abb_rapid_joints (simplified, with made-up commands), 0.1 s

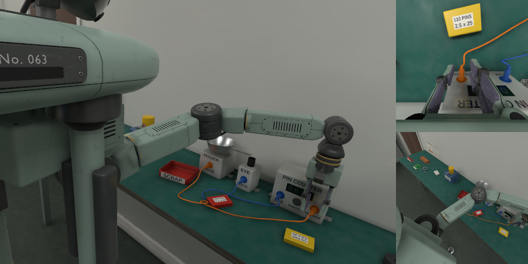R joints 21 104 91 66 77 95 107, 587 -516 71, 0 0 -100, 27 96 0, 34. Torso joints 575. Base. Camera -141 -387 472, 89 33 -31, 38 -92 11
MoveAbsJ [21.2,103.8,90.9,66.4,77.1,94.8,107.5], v10, fine, tool0;
g_MoveTo 34.2;
Set_torso [575.1];
Set_base [0.0,0.0,0.0];

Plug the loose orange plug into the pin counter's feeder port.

MoveAbsJ [20.2,106.7,88.6,70.4,74.9,96.9,103.9], v300, fine, tool0;
g_MoveTo 69.7;
Set_base [0.2,-0.2,0.0];
